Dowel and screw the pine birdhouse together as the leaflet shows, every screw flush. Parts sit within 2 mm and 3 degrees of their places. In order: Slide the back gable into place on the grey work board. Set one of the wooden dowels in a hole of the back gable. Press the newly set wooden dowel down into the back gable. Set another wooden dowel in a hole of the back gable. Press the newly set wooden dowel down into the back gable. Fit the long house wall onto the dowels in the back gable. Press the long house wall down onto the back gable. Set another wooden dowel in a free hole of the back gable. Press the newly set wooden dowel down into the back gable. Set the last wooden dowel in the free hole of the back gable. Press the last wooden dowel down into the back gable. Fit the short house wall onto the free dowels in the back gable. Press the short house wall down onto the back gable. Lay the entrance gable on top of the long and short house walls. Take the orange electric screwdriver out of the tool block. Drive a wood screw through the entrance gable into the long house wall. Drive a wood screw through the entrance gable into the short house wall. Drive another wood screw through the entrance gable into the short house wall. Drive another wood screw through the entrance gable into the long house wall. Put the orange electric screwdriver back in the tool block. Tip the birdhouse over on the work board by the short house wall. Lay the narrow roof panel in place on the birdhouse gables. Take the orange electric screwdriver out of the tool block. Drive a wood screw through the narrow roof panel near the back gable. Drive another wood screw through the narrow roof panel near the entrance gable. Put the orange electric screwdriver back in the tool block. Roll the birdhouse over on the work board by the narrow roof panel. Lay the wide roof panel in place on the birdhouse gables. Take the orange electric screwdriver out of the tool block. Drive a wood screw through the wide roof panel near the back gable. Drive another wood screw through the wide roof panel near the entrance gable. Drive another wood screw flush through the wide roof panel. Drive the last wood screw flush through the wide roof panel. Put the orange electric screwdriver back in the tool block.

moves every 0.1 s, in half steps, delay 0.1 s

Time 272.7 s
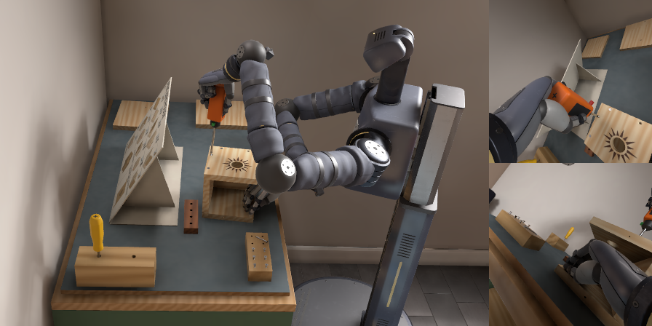C534 R531765585442566451450425457000t514553621i522557626m503556627r488551622l472549609e559743699 L499692605494600499577504437033t528479624i522427625m505433624r490457556l478458551e536692527

hold
L491538496
L491538496
hold
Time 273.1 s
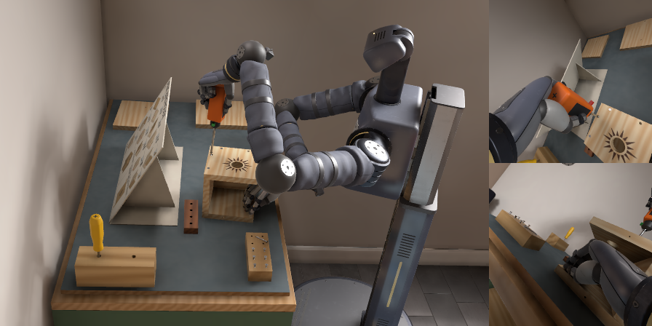C534 R531765585442566451450425457000t514553621i522557626m503556627r488551622l472549609e559743699 L499692605494600499578504437033t528479624i522427625m505433624r490457556l478458551e536692527

L488538496
hold
L490538497
L490538497
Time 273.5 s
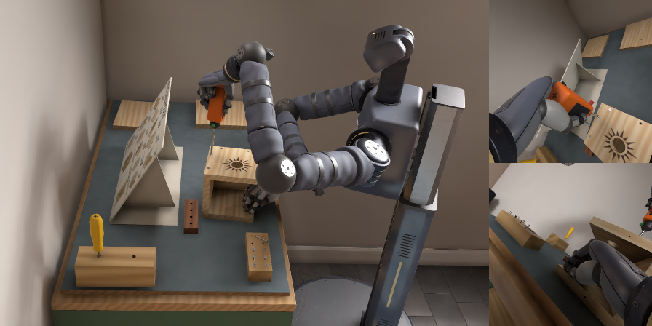C534 R531765585442566451450425457000t514553621i522557626m503556627r488551622l472549609e559743699 L499692605494600499578504437033t529479624i522427625m505433624r490457556l478458551e536693527

L491538496
L491538496
hold
L490538497
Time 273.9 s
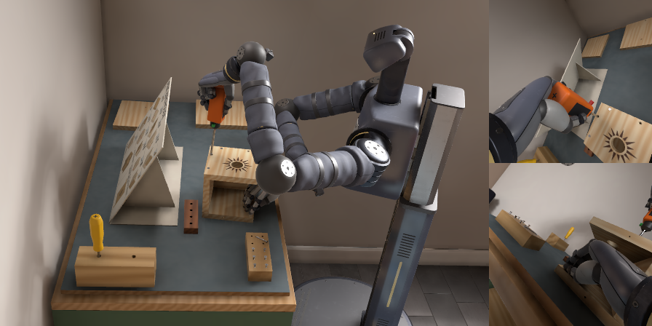C534 R531765585442566451450425457000t514553621i522557626m503556627r488551622l472549609e559743699 L499693605494600499578504437033t529479624i522427625m505434624r490457556l478458551e536693527

L490538497
hold
L491538496
L491538496
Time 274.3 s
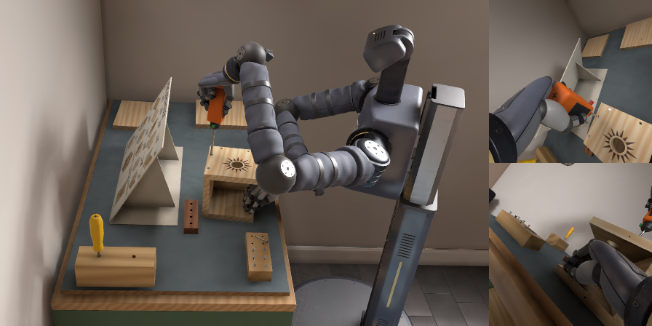C534 R531765585442566451450425457000t514553621i522557626m503556627r488551622l472549609e559743699 L499693605494600499578504437033t529479624i522427625m505434624r490457556l478458551e536693526

L490538497
L490538497
hold
L491538496
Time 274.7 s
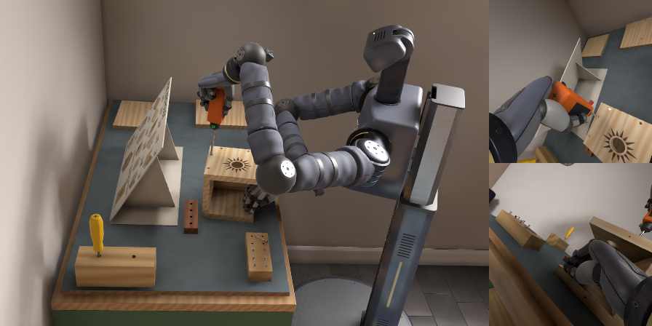C534 R531765585442566451450425457000t514553621i522557626m503556627r488551622l472549609e559743699 L498693605494600499578504437033t529479624i522427625m505434624r490457556l478458551e536693526

L491540496
hold
L490538497
R494522498
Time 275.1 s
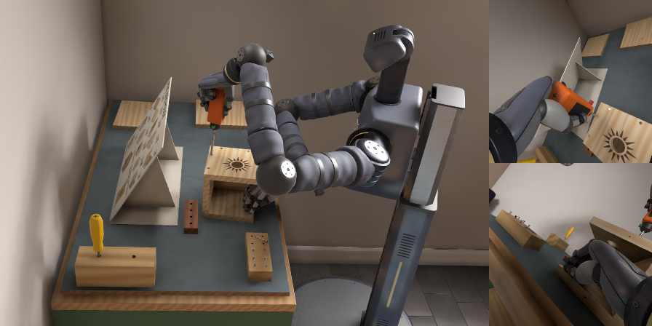C534 R531765585442566451450425457000t514553621i522557626m503556627r488551622l472549609e559743699 L499694605494600499578504437033t529479624i522427625m505434624r490457556l478458551e536693526

L490538497
hold
L490538497
L490540497
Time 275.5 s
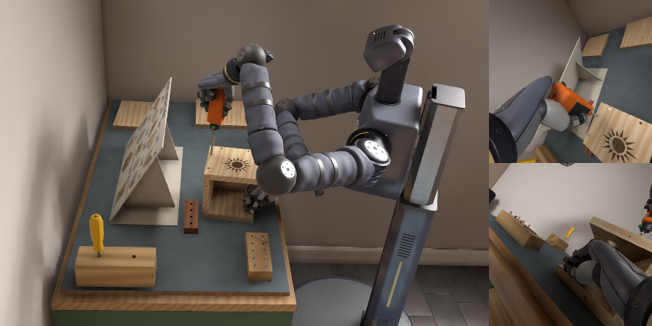C534 R531765585442566451450425457000t514553621i522557626m503556627r488551622l472549609e559743699 L498694605494600499578504437033t530479624i522427625m505434624r490457556l478458551e536693526

hold
hold
hold
hold
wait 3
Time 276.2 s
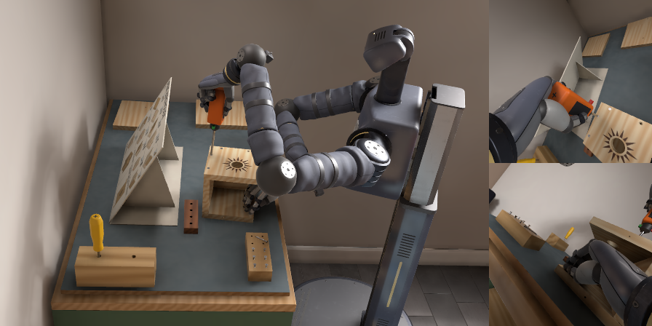C534 R531765585442566451450425457000t514553621i522557626m503556627r488551622l472549609e559743699 L498694605493600499578504438032t531478623i521427625m505434623r490457556l478458551e536693526

hold
L490540497
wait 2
L491522499
L494502498
L496482499
L500460497
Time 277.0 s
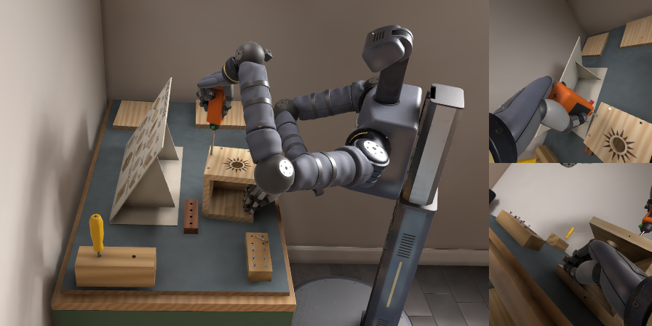C534 R530765585443566451450425457000t514553621i522557626m503556627r488551622l472549609e559743699 L498693605495600497578502437034t527479624i523427626m505433624r490457556l478458551e536693527

R497520498 L500446497t497466489i499518495m500515494
L498448499t501466488i498518495m500516493
L497470500
Lt502466488
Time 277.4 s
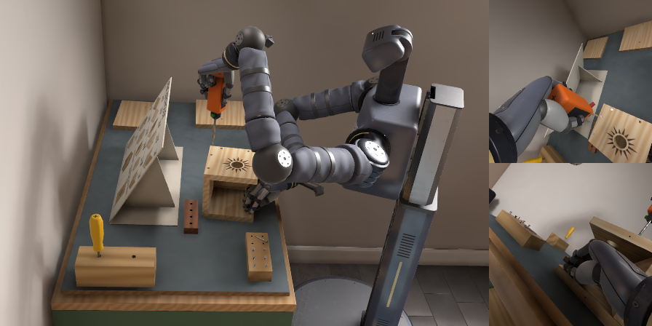C534 R530765585443566451450425457000t514553621i522557626m503555627r488551622l472549609e559743699 L498683605496600497577502436035t523480624i523428626m506431625r490457556l478458551e535688531

hold
Lt501466488
hold
L497500498t501466488
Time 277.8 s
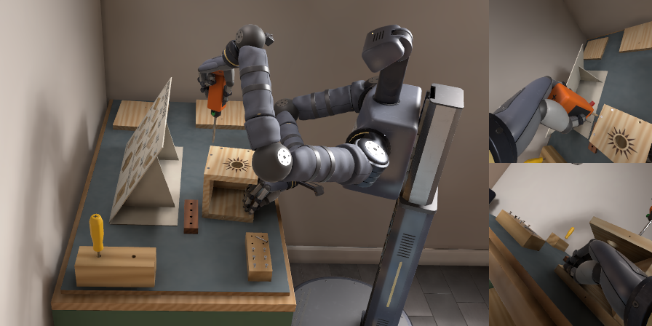C534 R530765585443566451450425457000t514553621i522557626m503555627r488551622l472549609e559743699 L498683605496600497577501436034t526479624i523428626m506432624r490457556l478458551e534687532

R497512498 L490500490
R498496499 L478500476
R510488507e497486508 L467500464
R532486521e503492517 L464500461
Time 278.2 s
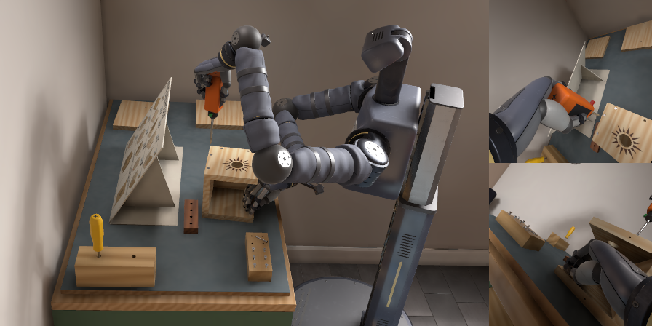C534 R531764585444567452449426456000t514551622i522556626m503553626r488549622l472549609e558742699 L495683601496600497577501436033t529479624i523428626m506433624r490457556l478458551e535688531

R551488532t502501500i499494498m501496498r500501500l500504500e508502523 L465498463
R559492535499500502500t502502499i498493497e510508524 L467498464
R556488535500500500500t502504498i498492497m501495497r500500499e508504523 L465498463
R553480533502502497500t502505498e504498518 L463500459t499467489i499519495
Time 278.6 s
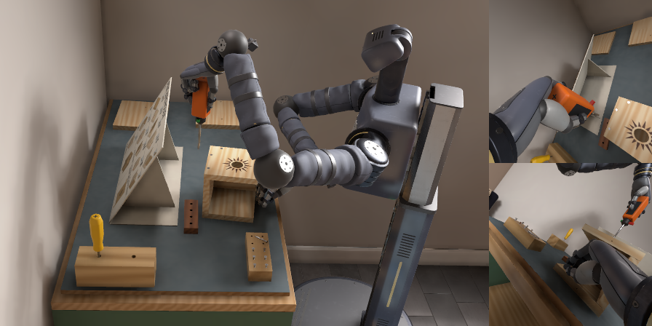C534 R541762592444567451449426457000t514550622i521556626m504552626r488550622l472552609e559742703 L487683593496600497577501436033t529479624i523428626m506433624r490457556l478458551e536689528

R541456525506504492500t502506498i499491497e492478504 L467498461
R524422515510506483500t502507497m501494497e476444482 L470498466
R510400510515508476500t501499500i500495498m500497498r500501501e467418471 L479498478
R503394507519510474500t501496501i500497499m500497499r500502501e466408468 L490498490
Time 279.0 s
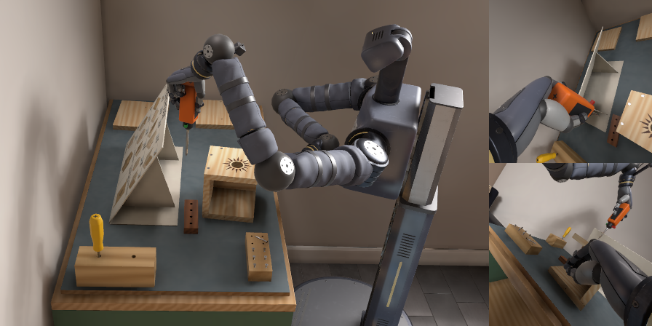C534 R549749597449575457441433455000t514551622i521556626m504552626r488549621l472553609e557736704 L479683585496600497577501436033t531479624i523428626m506434624r490457556l478458551e536690527

R493398513521510471500e476380472
R482408522523512465500i500498499r499500500e484378491 L503498502
R468422531525514462500t501497500m500498499
R455440539524514460500
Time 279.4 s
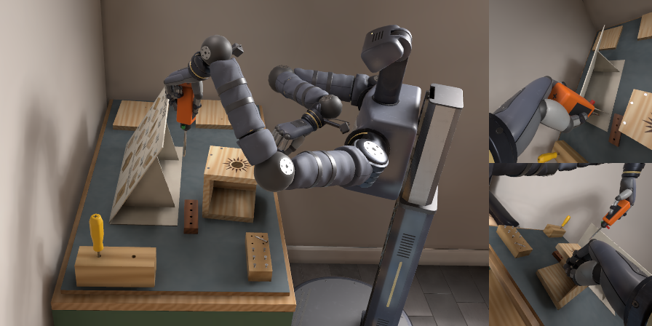C534 R546728601466590475423457452000t514549622i522556626m503551626r487551621l472553609e552712700 L479683584496600497577501436033t531479624i523428626m506434624r490457556l478458551e536690527

R450458542523512462500i500498500
R447468543522512466500t500497501r501500500
R455474539519510470500e505464506
R466482530515508476500e508456506
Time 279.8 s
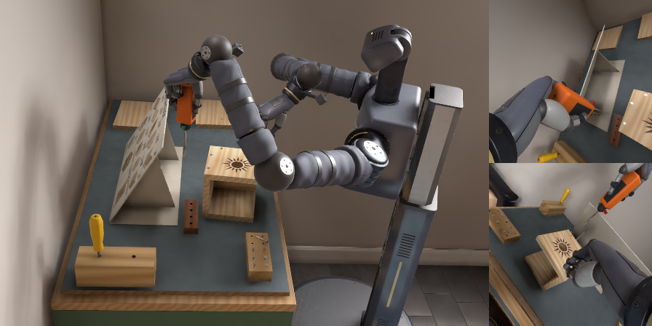C534 R536719611491599494411489455000t514548621i522555626m503551626r487550621l472553609e553702701 L479683584496600497577501436033t531479624i523428626m506434624r490457556l478458551e536690527

R479488519509506487500e508462506
R491494509504502495500e505480504
hold
hold
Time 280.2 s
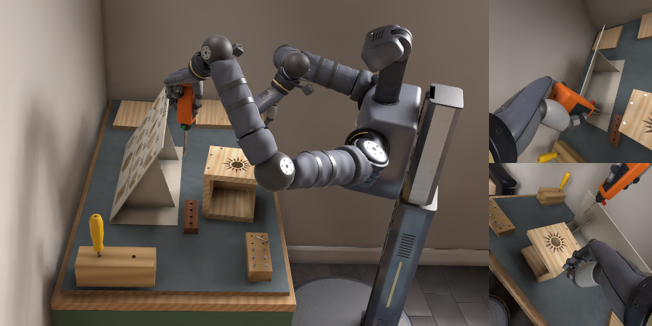C534 R532716614500600499410500457000t514547621i522555626m503551626r488550621l472553609e555694702 L479683584496600497577501436033t531479624i523428626m506434624r490457556l478458551e536690527

hold
hold
L503496500
L506496502
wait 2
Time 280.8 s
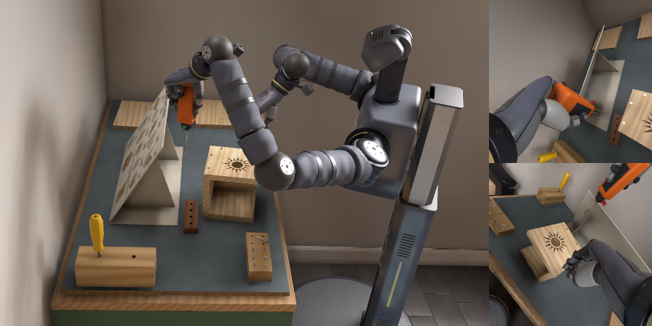C534 R532716614500600499410500457000t514547621i522555626m503551626r488550621l472553609e555694702 L479683584496600497577501436033t531479624i523428626m506434624r490457556l478458551e537690527

L502496501
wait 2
Rt500493502i500508502r500499499
Rt498472505i499524503m502489482r501491490l503495497 Lt498467489
Rt498458505i497540501m503488463r503483470l509485483
Rt497454501i496538497m502495454r503489454l509483464
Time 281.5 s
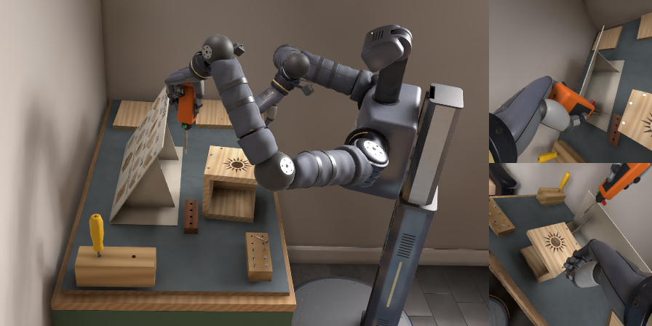C534 R532717614500600499409500457000t515541623i522563628m504548623r488548619l473552609e554694702 L479683584496600497577501436033t531479624i523428626m506434624r490457556l478458551e537690527

Rt501462496i496527495m501502469r501499457l504492458
Rt502478496i496516495r499506475l499501468
Rt502488497m500502496l499503487
Ri498507497m500502497r499502498l500500497
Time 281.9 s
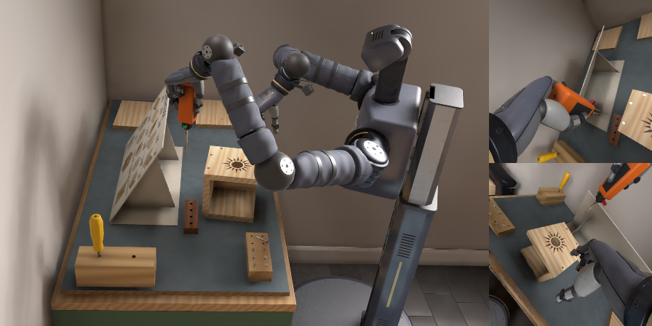C534 R532717614500600499409500457064t513491624i518599626m506542577r491538569l480538565e554694702 L479683584496600497577501436033t532479624i523428626m506434624r490457556l478458551e537690527

Rt501498500l500500498
Rt501500500i499503499 B500500506
B500500518
B500500532
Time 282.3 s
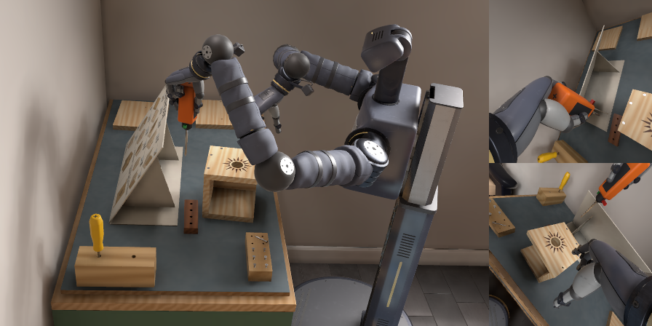C534 R532717614500600499410500457071t515487623i516602625m506544575r490540566l479539561e554694702 L479683584496600497577501436033t532479624i523428626m506434624r490457556l478458551e537690527

R502500494 L502498494 B500500546
L503498492 B500500557
B500500565
B500500569
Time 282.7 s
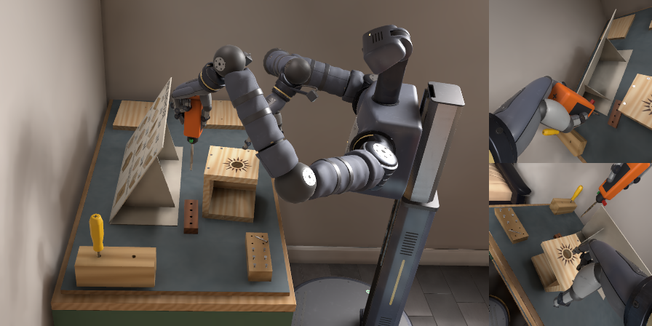C534 R534717601500600499416500445072t515488623i515605624m506544574r490540566l479539560e544694691 L486683563496600496585501447033t532479624i523428626m506434624r490457556l478458551e551690515

L502496501 B500500571
B500500570
B500500566
B500500558
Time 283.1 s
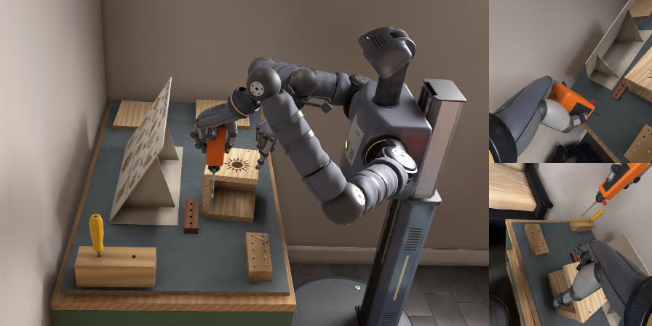C534 R543717577500600499432500427072t515488623i515605624m506544574r490540566l479539560e530694665 L505683529497600496595501469033t532479624i523428626m506434624r490457556l478458551e583690497

B500500548
B500500537
B500500523
L498498506 B500500509
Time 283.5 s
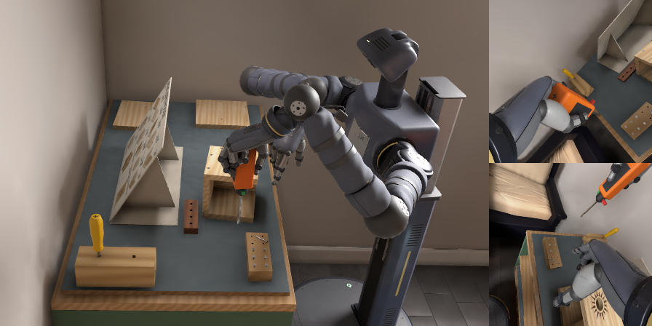C534 R550717566500600500442500419072t515488623i515605624m506544574r490540566l479539560e526694653 L518683513498600496598502482033t532479624i523428626m506434624r490457556l478458551e596690492

R499500504
hold
L500496503
hold
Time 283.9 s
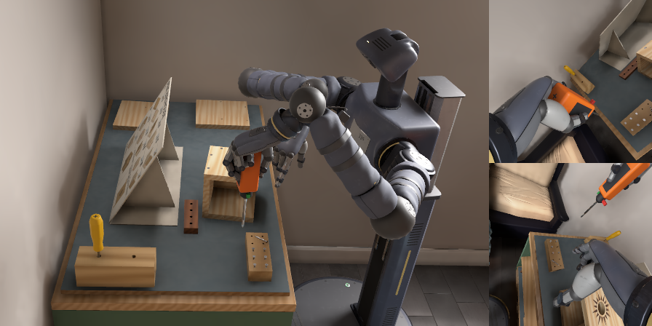C534 R550717565500600499443500418072t515488623i515605624m506544574r490540566l479539560e526694652 L520683512498600495599501483033t532479624i523428626m506434624r490457556l478458551e598690491

hold
hold
hold
hold
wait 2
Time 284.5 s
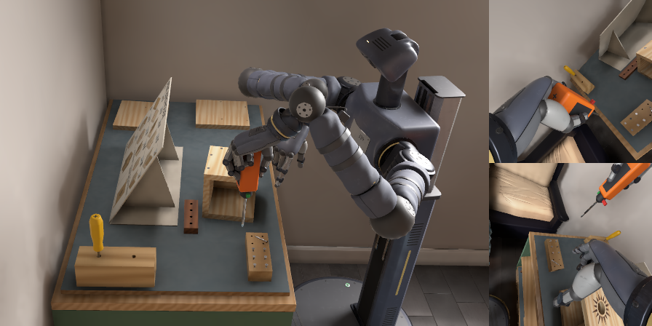C534 R551717565500600499443500418072t515488623i515605624m506544574r490540566l479539560e526694652 L520683512498600495599501483033t532479624i523428626m506434624r490457556l478458551e598690491

hold
hold
hold
hold
hold
hold
hold
hold
hold
hold
hold
hold
hold
Lt496467489
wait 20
R498504499t500511502i500495502
R497508498t500516501i500489502
R496510495t500517497i500489501
R496510495t500513492i500488497
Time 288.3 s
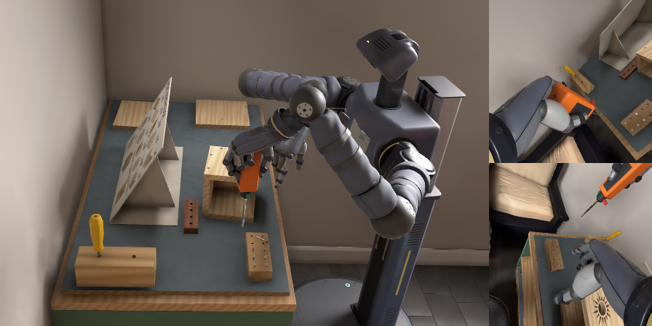C534 R550718564500600499443500418061t515496624i515600625m506544574r490540566l479539560e526695652 L520683512498600495599501483033t532479624i523428626m506434624r490457556l478458551e598690491

R496510495t501513484i500490492
R496510495t501510486i501487483
R496512495t501511490i501489485
R495516494t501511496i501490490
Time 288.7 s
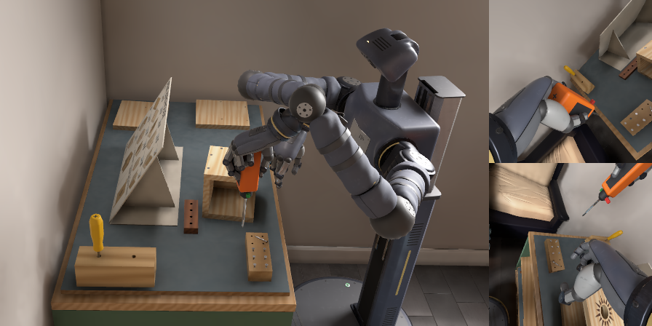C534 R549720563500600499443500418034t516514611i515583618m506544574r490540566l479539560e526696651 L520683512498600495599501483033t532479624i523428626m506434624r490457556l478458551e598690491

R493518493t501511498i501490497
R493518493t501510500i501489500
R491518491t500506500i501488500
R491518491i500495500
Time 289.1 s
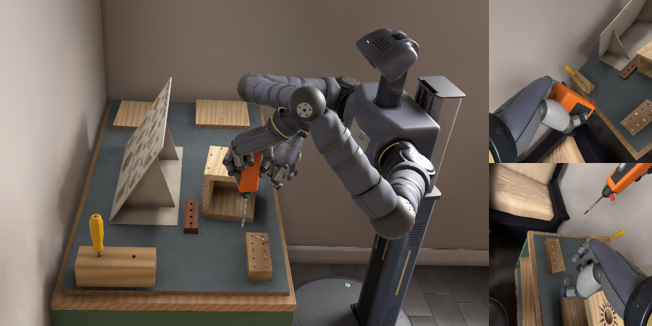C534 R547724561500600499443500418015t517527606i517570608m506544574r490540566l479539560e525699651 L520683512498600495599501483033t532479624i523428626m506434624r490457556l478458551e598690491

R493518493t500503500i501496500
R493518490500502500500t500497499i501496498m500500499r500500499l500500499
R491520489t501509494i503484492m500500497r500500497l500500498
R490522490t500501499i500499499m500499500r500500499l500500499
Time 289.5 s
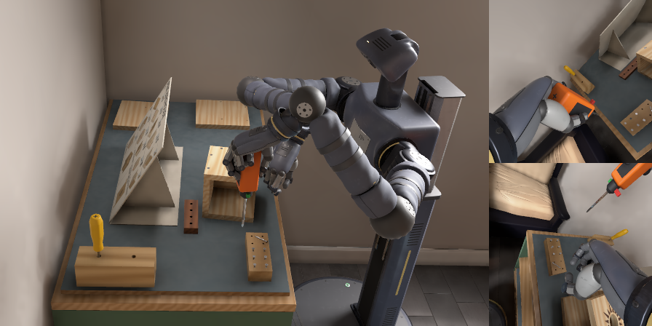C534 R546728559500600500443500418008t517530607i518563608m506544574r490540566l479539560e525701650 L520683512498600495599501483033t532479624i523428626m506434624r490457556l478458551e598690491

R491524491t501510496i501492496m500500499r500500499l500500499
R490522490t500497503i499508505m500500502r500500502l500500501
R491522489i499505503
R491522489
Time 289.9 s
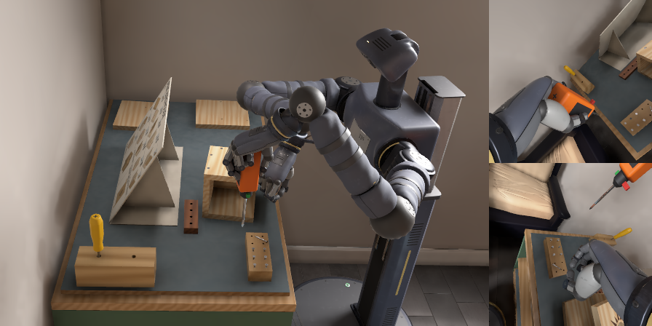C534 R543733556500600500442500418000t518537603i519555604m506543573r490540565l478539559e525704649 L520683512498600495599501483033t532479624i523428626m506434624r490457556l478458551e598690491

R491522489l501500500e500500500
R491522489e501492498
R491522491e501492498
R491522491e501492498 Lt495467489
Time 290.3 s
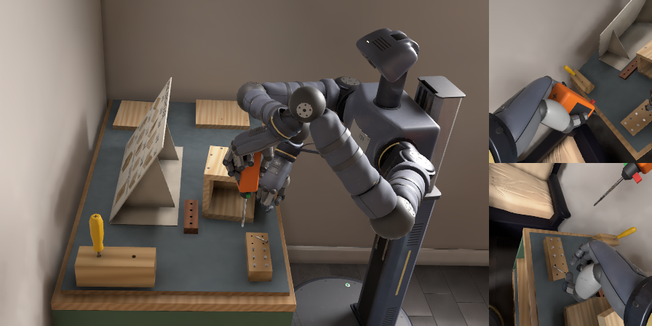C534 R541738554500600500442500418006t518532606i518562608m506544574r490540566l479539559e525705648 L520683512498600496599501483033t532479624i523428626m506434624r490457556l478458551e598690491

R490520490e501492498
R491520489e503494492
R491522489e503496492
R490524490500502500500e503496492
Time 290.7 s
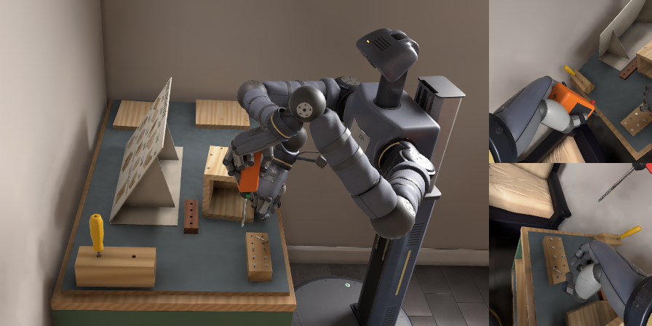C534 R539743551500600500442500418006t518532606i518562608m506544574r490540566l479539559e526703648 L520683512498600495599501483033t531479624i523428626m506434624r490457556l478458551e598690491

R490538490
R489550487
R493550493
R498538499
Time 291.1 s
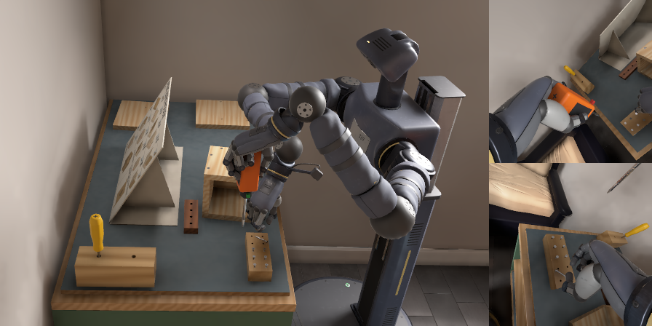C534 R536752548500600500442500419006t518532606i518562608m506544574r490540566l479539559e526706646 L520683512498600495599501483033t531479624i523428626m506434624r490457556l478458551e598690491

R502520501
hold
hold
hold
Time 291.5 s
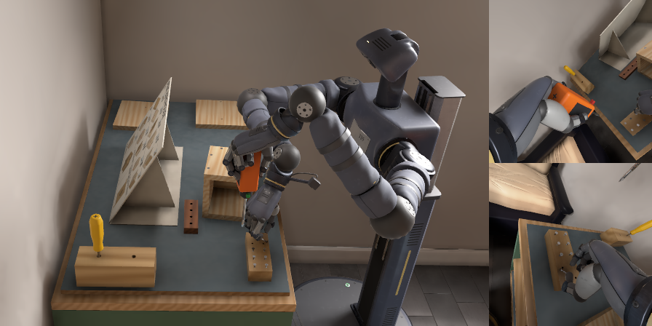C534 R536757548500600500442500419006t518532606i518562608m506544574r490540566l479539559e526709646 L520683512498600495599501483033t531479624i523428626m506434624r490457556l478458551e598690491

hold
hold
hold
R500498503
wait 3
R502512501
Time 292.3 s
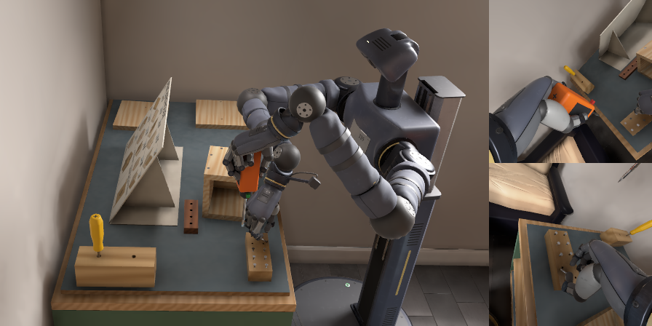C534 R536757548500600500442500419006t518532606i518562608m506544574r490540566l479539559e526709646 L520683512498600496599501483033t531479624i523428626m506434624r490457556l478458551e598690491

R502524501
R500526503
R499520502
R500512500
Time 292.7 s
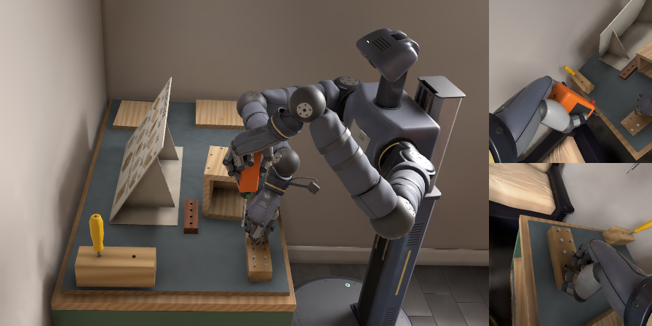C534 R536762548500600500442500419006t518532606i518562608m506544574r490540566l479539559e526712646 L520683512498600496599501483033t531479624i523428626m506434624r490457556l478458551e598690491

hold
hold
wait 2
R500500503
hold
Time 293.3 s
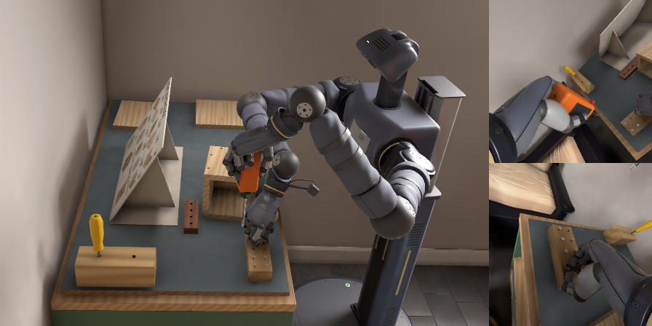C534 R536763548500600500442500419006t518532606i518562608m506544574r490540566l479539559e526713646 L520683512498600496599501483033t531479624i523428626m506434624r490457556l478458551e598690491

R502502501
hold
hold
R500502500
Ri500501500
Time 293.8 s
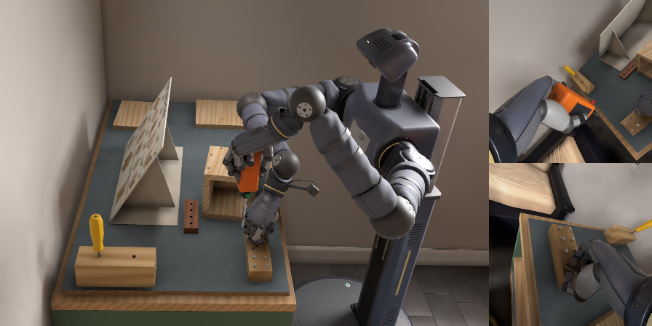C534 R536763548500600500442500419006t518532606i518562608m506544574r490540566l479539559e526713646 L520683512498600495599501483033t531479624i523428626m506434624r490457556l478458551e598690491

hold
hold
Rt500505500i500496501
hold
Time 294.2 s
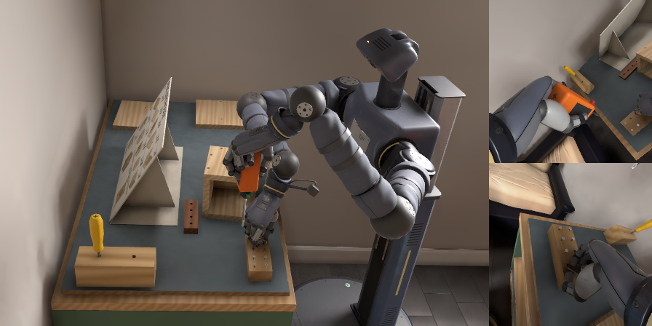C534 R536763548500600500442500419006t518532606i518562607m506544574r490540566l479539559e526713646 L520683512498600495599501483033t531479624i523428626m506434624r490457556l478458551e598690491

hold
Ri501495500
Rt500501500i501495500
Rt500501500i501495500
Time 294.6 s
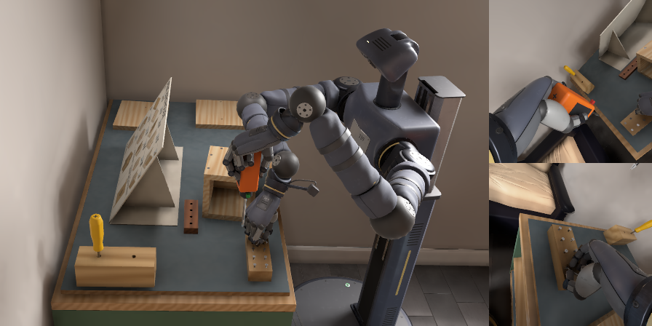C534 R536763548500600500442500419000t518537606i518558608m506543574r490540566l479539559e526713646 L520683512498600496599501483033t531479624i523428626m506434624r490457556l478458551e598690491

Rt500496500i500496500
Rt500500499i500499499r500500499
Rt500503498i500497498m500500497r500500497l500501498
Rt500505498l501500497
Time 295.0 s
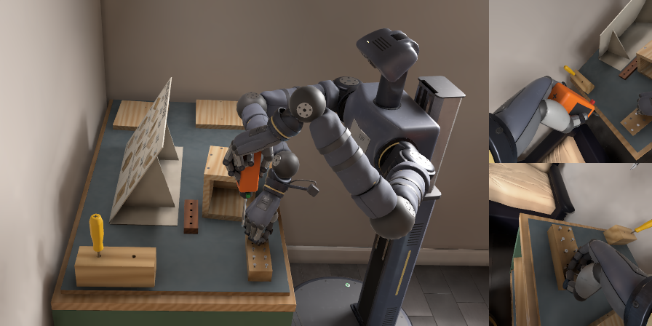C534 R536763548500600500442500419000t518535606i519553607m506543574r490540566l479539559e526713646 L520683512498600496599501483033t531479624i523428626m506434624r490457556l478458551e598690491

Rm500500497r500500497
Ri500497499m500500497r500500497l501500498
R502502501t500503499m500500497r500500497l500500498
Rm500500497r500500497l500500498
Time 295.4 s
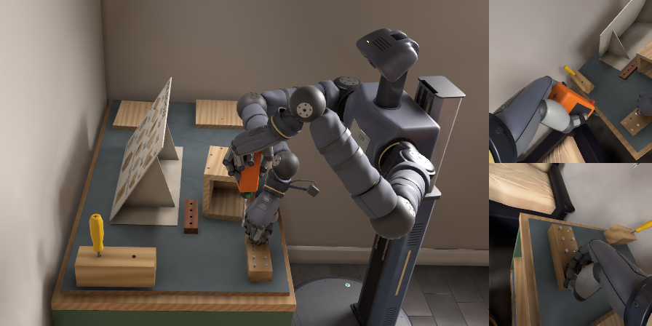C534 R536763548500600500442500419000t518538605i519553607m506544571r490540563l479539556e526713646 L520683512498600496599501483033t531479624i523428626m506434624r490457556l478458551e598690491

Rm500500497r500500497l500500498 Lt497467489i498519495m499514493
Rm500500497l500501498
Rm500500497r500501497l500501498
R500500503m500500497l500501498
